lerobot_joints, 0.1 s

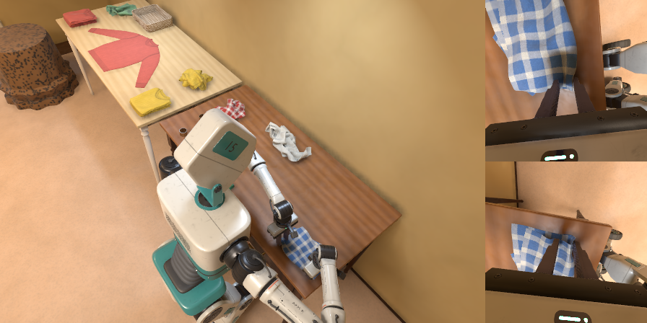R joints 68 83 -84 129 -102 73 136, 342 -328 797, 8 8 -99, -100 0 -8, 33. L joints 87 -10 -101 90 -99 77 9, 342 -142 799, 9 -7 -99, -99 5 -9, 31. Torso joints 306. Base. Camera -229 -516 2118, 41 49 -77, 79 -61 3
{"right_j1.pos": 68.3, "right_j2.pos": 83.4, "right_j3.pos": -83.7, "right_j4.pos": 128.6, "right_j5.pos": -101.9, "right_j6.pos": 73.1, "right_j7.pos": 136.0, "right_grip.pos": 26, "left_j1.pos": 87.2, "left_j2.pos": -9.7, "left_j3.pos": -101.0, "left_j4.pos": 90.0, "left_j5.pos": -98.6, "left_j6.pos": 76.5, "left_j7.pos": 8.5, "left_grip.pos": 24, "t1.pos": 305.7, "forward.pos": 0.0, "left.pos": 0.0, "turn_left.pos": 0.0}

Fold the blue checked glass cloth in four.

{"right_j1.pos": 68.1, "right_j2.pos": 83.3, "right_j3.pos": -83.7, "right_j4.pos": 128.5, "right_j5.pos": -102.4, "right_j6.pos": 72.7, "right_j7.pos": 136.1, "right_grip.pos": 39, "left_j1.pos": 87.1, "left_j2.pos": -9.7, "left_j3.pos": -101.1, "left_j4.pos": 89.9, "left_j5.pos": -98.7, "left_j6.pos": 76.4, "left_j7.pos": 8.6, "left_grip.pos": 24, "t1.pos": 305.7, "forward.pos": 0.0, "left.pos": 0.0, "turn_left.pos": 0.0}
